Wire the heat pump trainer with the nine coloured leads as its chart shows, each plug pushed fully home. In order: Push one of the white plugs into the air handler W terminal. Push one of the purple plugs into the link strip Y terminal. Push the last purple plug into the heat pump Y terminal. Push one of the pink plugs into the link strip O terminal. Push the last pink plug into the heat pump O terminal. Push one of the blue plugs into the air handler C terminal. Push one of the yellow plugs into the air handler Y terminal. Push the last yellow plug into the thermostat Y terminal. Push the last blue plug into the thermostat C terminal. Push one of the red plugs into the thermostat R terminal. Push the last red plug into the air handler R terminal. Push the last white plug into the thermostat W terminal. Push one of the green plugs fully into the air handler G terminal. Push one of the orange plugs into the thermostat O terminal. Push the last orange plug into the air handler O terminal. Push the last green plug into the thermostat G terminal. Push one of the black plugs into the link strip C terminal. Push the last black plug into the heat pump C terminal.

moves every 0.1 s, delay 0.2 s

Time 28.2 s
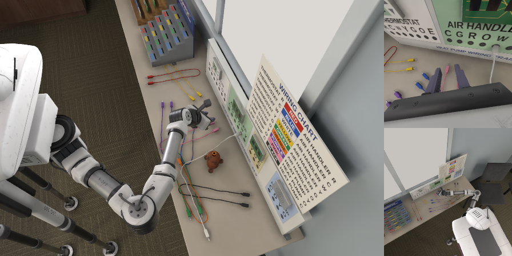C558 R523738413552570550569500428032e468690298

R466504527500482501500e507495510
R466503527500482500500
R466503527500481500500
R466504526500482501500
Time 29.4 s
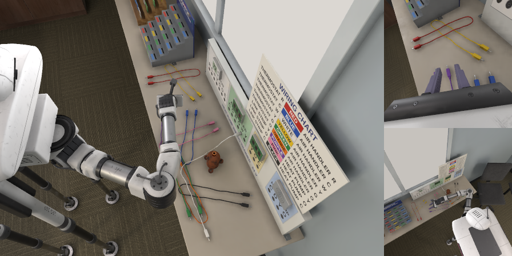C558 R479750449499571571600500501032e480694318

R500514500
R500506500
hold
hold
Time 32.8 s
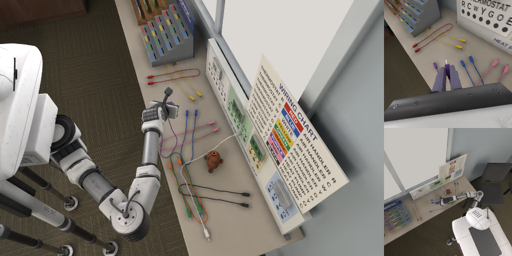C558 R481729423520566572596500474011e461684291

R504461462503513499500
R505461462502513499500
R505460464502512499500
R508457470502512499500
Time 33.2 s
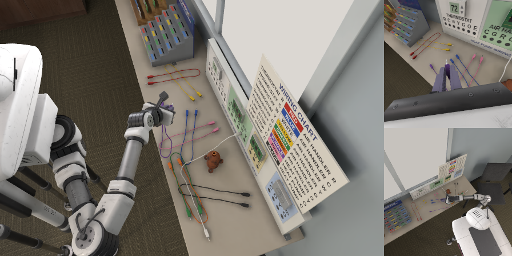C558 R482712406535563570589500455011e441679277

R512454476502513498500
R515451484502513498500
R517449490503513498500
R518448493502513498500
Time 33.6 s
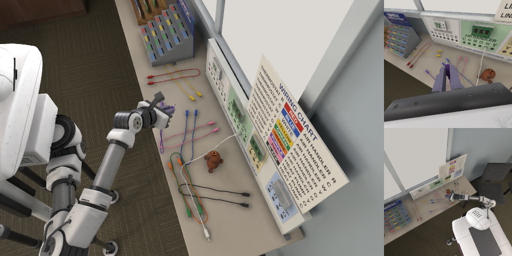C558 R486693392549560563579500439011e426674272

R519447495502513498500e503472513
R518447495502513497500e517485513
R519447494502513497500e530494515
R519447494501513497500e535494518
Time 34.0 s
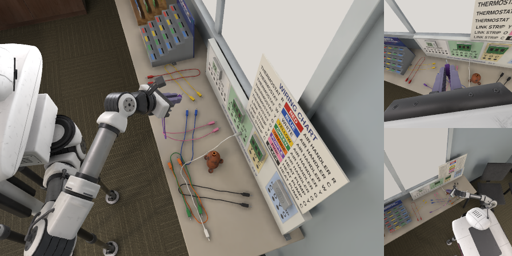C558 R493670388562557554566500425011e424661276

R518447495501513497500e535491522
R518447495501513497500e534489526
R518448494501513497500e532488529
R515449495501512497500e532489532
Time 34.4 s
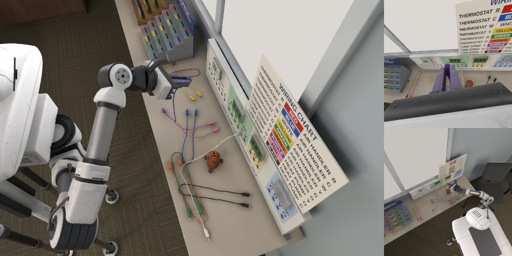C558 R501647386573553542550500413011e438658284

R512451496501510498500e523485530
R508455498500506498500e508479524
R504458499500503498500e505481521
R501464500e508487521
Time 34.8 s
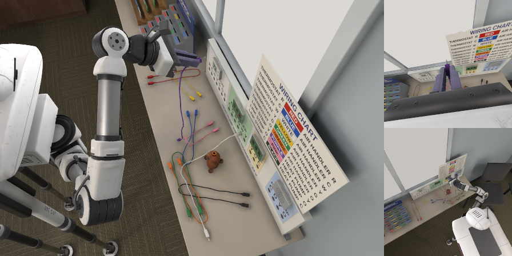C558 R508625383581551530535501406011e451653297

R501473500e506490517
R500484500
R500492500
hold
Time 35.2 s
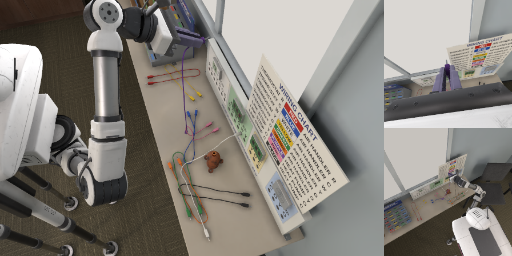C558 R509609383582550528532500405011e453646306

hold
hold
hold
hold
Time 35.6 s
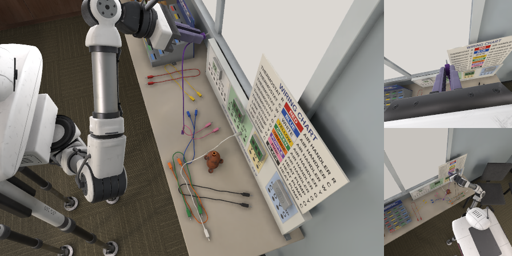C558 R509607383582550528532500405011e453645307

hold
hold
hold
R498495497500500499500
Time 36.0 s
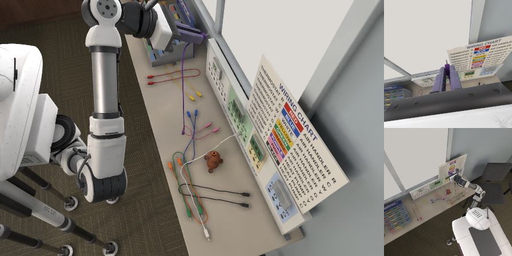C558 R509607383582550528532500405011e453645307

R495488494501500498500
R492479490501500496500
R491473487502500495500
R490469485502500494500
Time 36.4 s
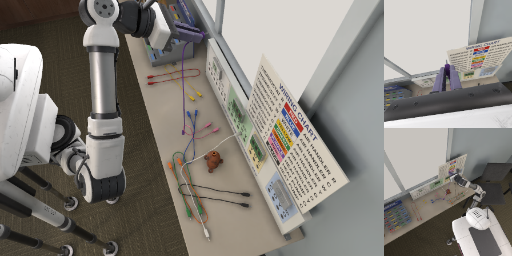C558 R508605382583548528532500405011e452645306

R489468485502500493500e495495500
R489468485502500493500e503498505
R490469485502500493500e508499509
R492474487502500494500e508499510
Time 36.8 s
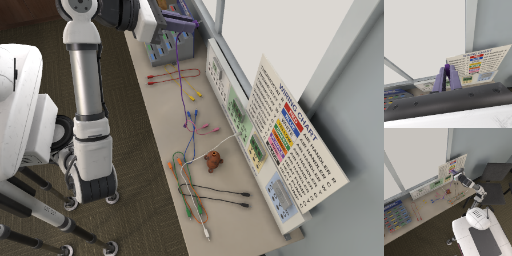C558 R503592375587540530532500405011e448642306

R493480490502501496500e508499510
R496488494501501498500e505499507
R498495498500500499500e503500503
hold
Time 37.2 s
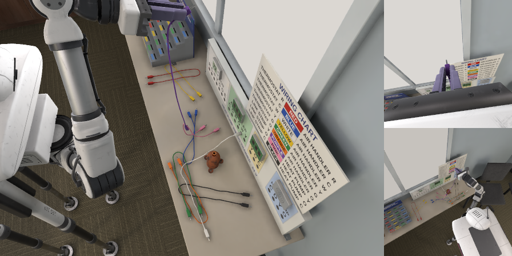C558 R499581370590532531532500405011e452642310

hold
hold
hold
hold
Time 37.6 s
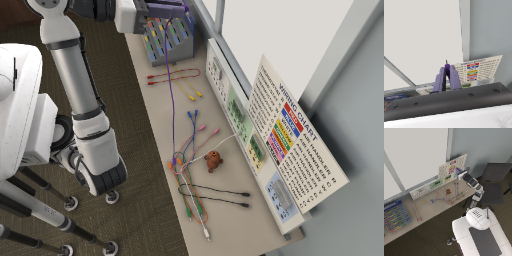C558 R499580369590531531532500405011e453641311

hold
hold
hold
hold
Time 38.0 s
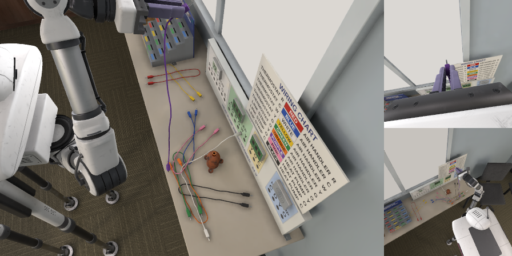C558 R499580369590531531532500405011e452641311

hold
hold
hold
hold
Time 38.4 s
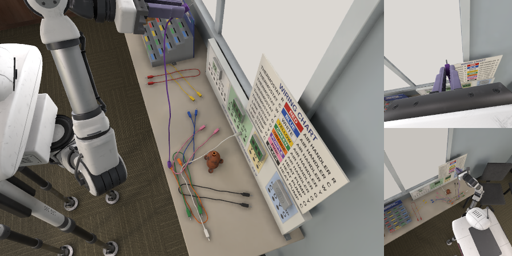C558 R499580369590531531532500405011e452641311

hold
hold
hold
hold
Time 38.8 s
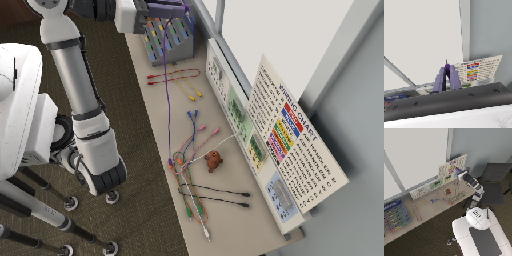C558 R499580369590531531532500405011e452641311

hold
hold
hold
hold
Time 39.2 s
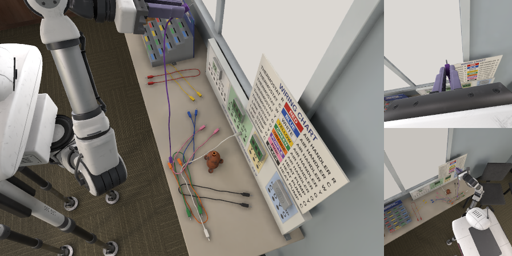C558 R499580369590531531532500405011e452641311

hold
hold
hold
hold
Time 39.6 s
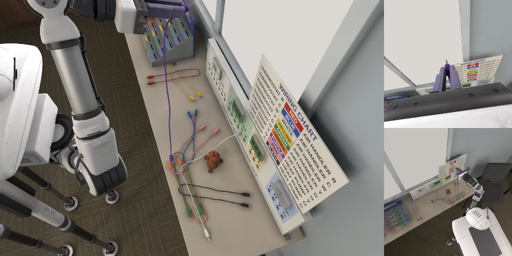C558 R499580369590531531532500405011e452641311

hold
hold
hold
hold
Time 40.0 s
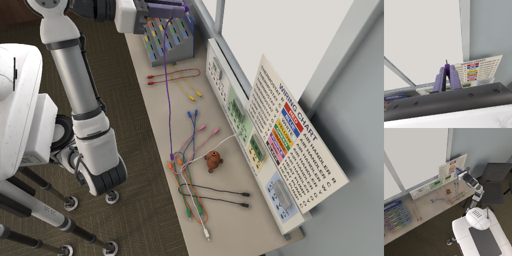C558 R499580369590531531532500405011e452641311

hold
hold
hold
hold
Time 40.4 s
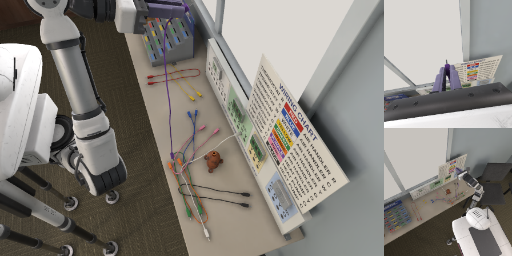C558 R499580369590531531532500405011e452641311

hold
hold
hold
hold
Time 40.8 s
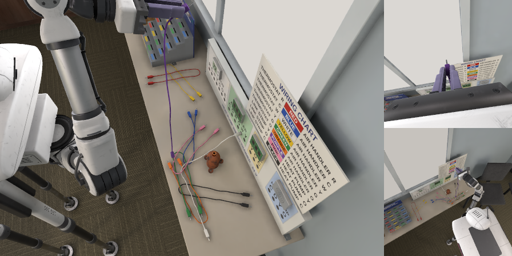C558 R499580369590531531532500405011e452641311

hold
hold
hold
hold
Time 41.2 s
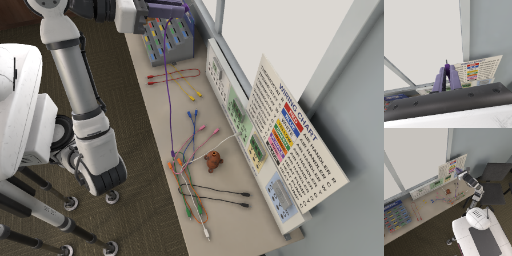C558 R499580369590531531532500405011e452641311

hold
hold
hold
hold
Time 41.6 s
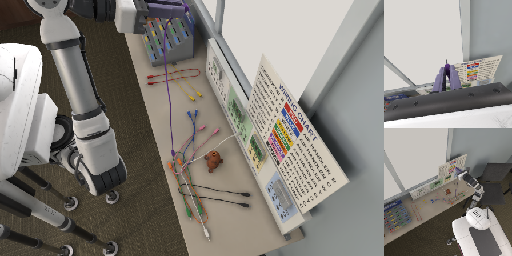C558 R499580369590531531532500405011e452641311

hold
hold
hold
hold
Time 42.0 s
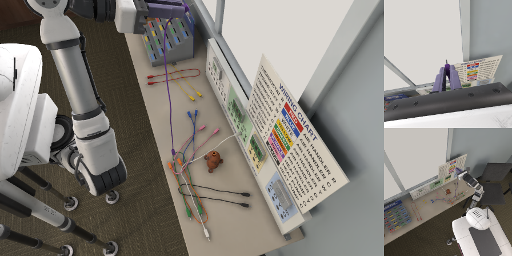C558 R499580369590531531532500405011e452641311

hold
hold
hold
hold
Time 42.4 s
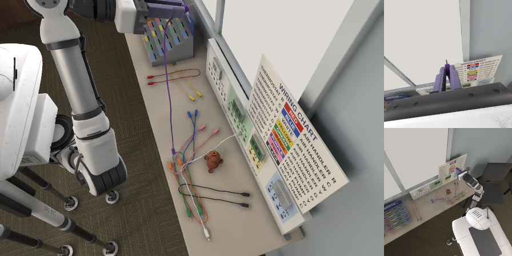C558 R499580369590531531532500405011e452641311

hold
hold
hold
hold
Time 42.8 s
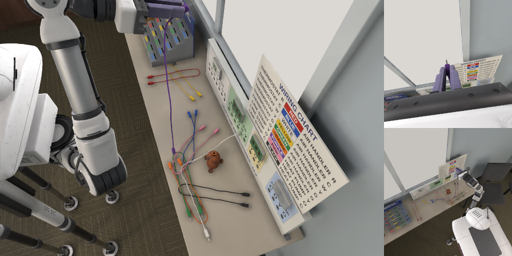C558 R499580369590531531532500405011e452641311

hold
hold
hold
R507504492
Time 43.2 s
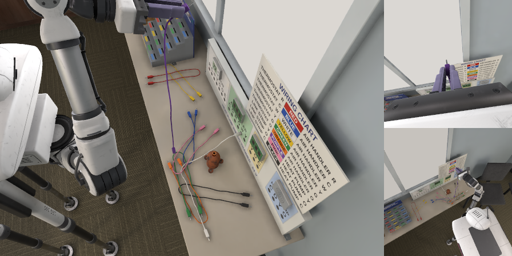C558 R499580369590531531532500405011e452641311

R513508484500500501500
R516510480499500502500
R515510481499500502500
R515510482499500502500
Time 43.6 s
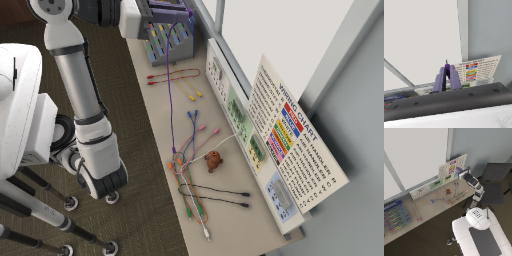C558 R502581366590532531532500405011e453644309

R516510481
R516510481500500502500
R516511480499500502500e504511495
R521514474499500503500e505514493
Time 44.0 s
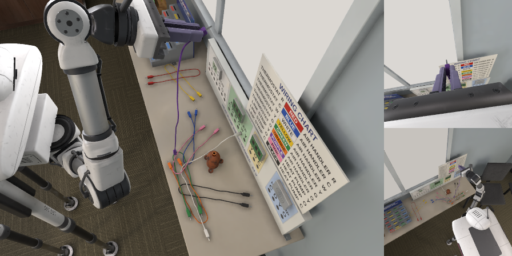C558 R509586357589534530532500405011e454648305

R528517466499500503500e504516490
R531519462499501503500e503516489
R531520462499501503500
R530520463499500504500
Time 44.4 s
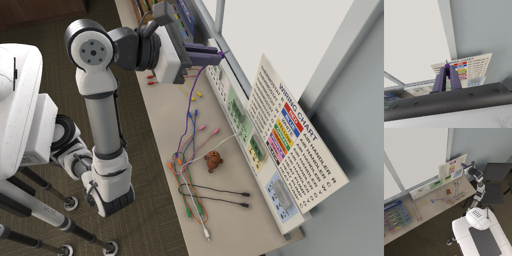C558 R518592346587539530533500405011e456654301

R530520463499500504500
R530519462499500503500
R530519463499501503500
R526517468499501503500e503505501
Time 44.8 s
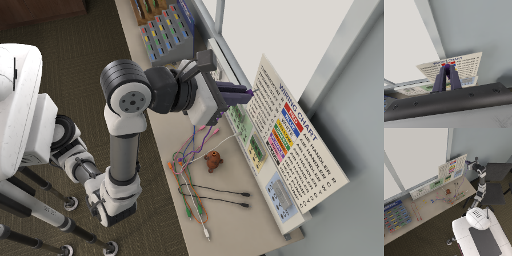C558 R532601330585544529532500405011e456660297

R521514474499500502500
R518511479499500502500
R515509481499501502500
R514509482
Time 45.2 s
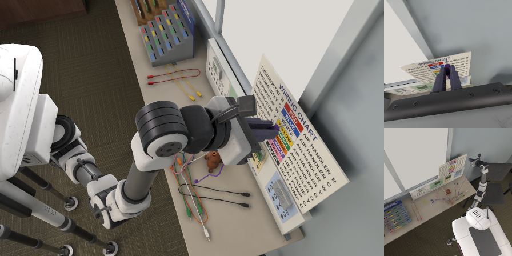C558 R543609315583548529532501405011e457663297

R515510481499500501500
R516510481499500502500
R515509482499500502500
R510506487
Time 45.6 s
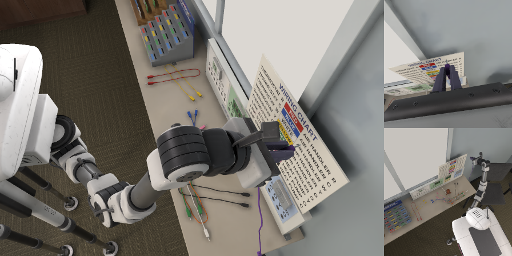C558 R550613307582551528532500405011e458662298

R506505493
R502511498
R500520502
R497532508500500502500e505536485
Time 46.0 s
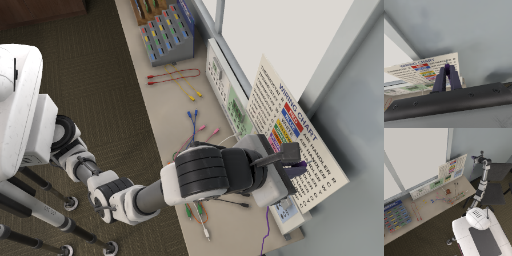C558 R555616301581552527532500405011e458660300

R493540516
R489542525499500503500
R485541532499499504500
R485541535499499505500
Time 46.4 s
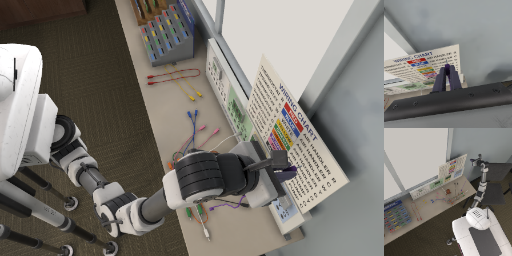C558 R554627304580553527532500405011e459675293

R486542535499499505500
R488544533499500505500e503533499
R489545530499500505500e503534500
R491547529499499505500
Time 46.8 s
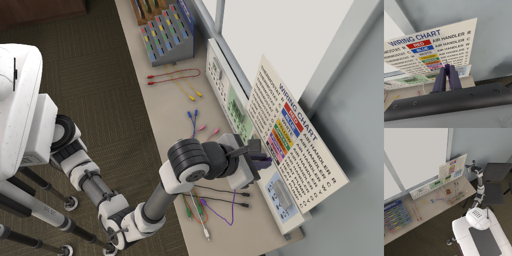C558 R548645317578557526532500405011e459691289

R491548527499499505500
R492548527498500505500
R493548527498500505500e493523497
R494548528499500504500e492521497
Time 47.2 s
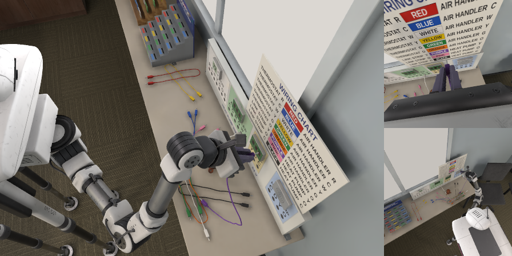C558 R543667332573563525532500405011e460705289

R494548527499500504500
R496548527
R497547527500499502500
R499546527
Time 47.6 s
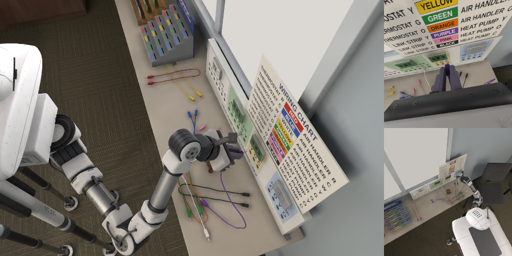C558 R540689344569568523532500405011e457716289

R501546527
R505547527
R508547526
R513547523
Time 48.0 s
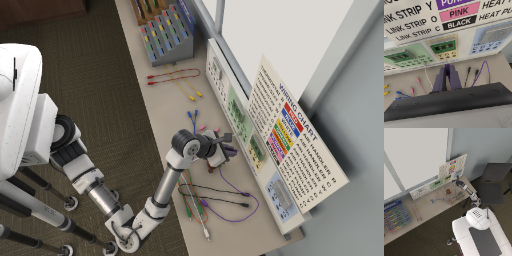C558 R540709356568569523532500405011e456729292

R517546520
R520543516
R521538512
R518529508
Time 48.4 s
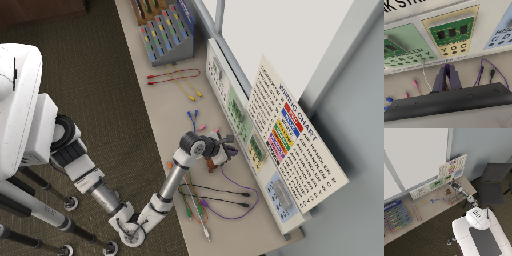C558 R545730366568570523532500405011e455740298

R515520505
R511510503
R507504501
hold
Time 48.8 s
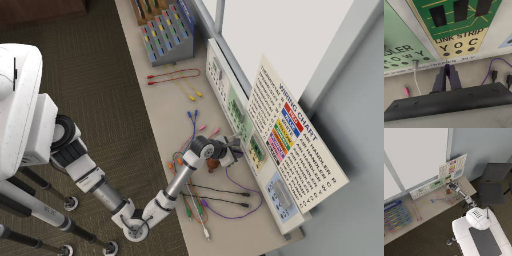C558 R552743370568570523533500405011e455746303

R501500500
hold
hold
hold
R502500501500501500500
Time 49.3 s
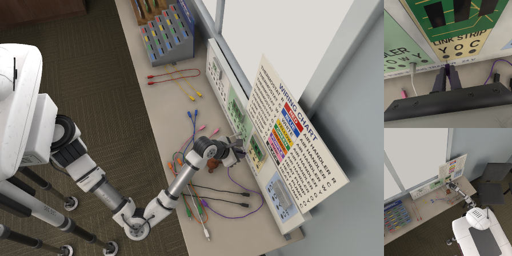C558 R555745371568570523532500405011e456746304

R504501501
R506501502500501500500
R507500502
R508500502
R509500503
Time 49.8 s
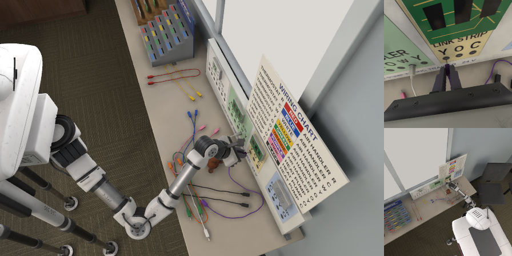C558 R556745372568570523531500405011e457745305

R511500504
R511500504
R510500503
R507500502
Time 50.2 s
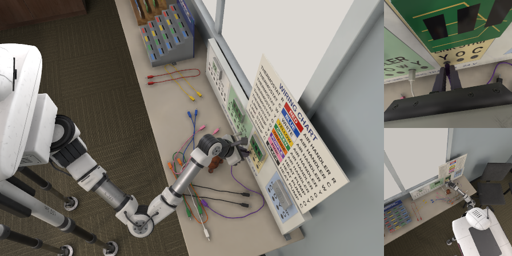C558 R559745372567570522531500405011e460743306

hold
hold
R504501501501500497517
R502501501
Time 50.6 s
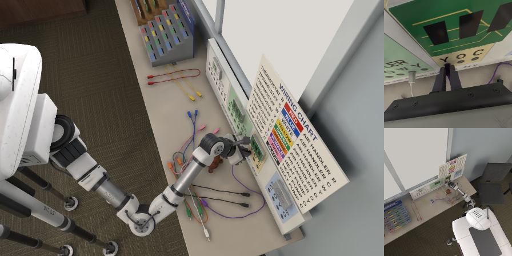C558 R560745373567571522531500405011e460743306

R501500501
R501501501500500499500
hold
hold
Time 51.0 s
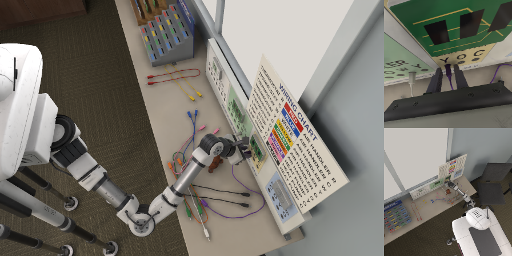C558 R561745373568570522531500405028e460743306

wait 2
R497493498500500500494
R494486497500499500500
R491481495500496500500
R488481493500492500500
